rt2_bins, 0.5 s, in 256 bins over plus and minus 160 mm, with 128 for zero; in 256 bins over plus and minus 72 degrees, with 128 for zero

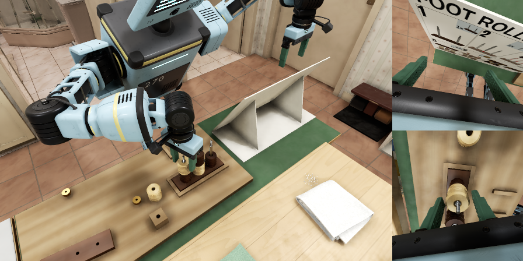R 524 -211 122, -1 0 -100, -96 -27 1, 52. L 483 343 252, 0 0 -100, 0 -100 0, 110. Base. Camera 900 -457 702, -56 44 -71, 64 77 -2

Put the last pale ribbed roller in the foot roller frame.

0 128 126 142 128 128 128 121 128 128 128 128 128 128 0 128 128 128
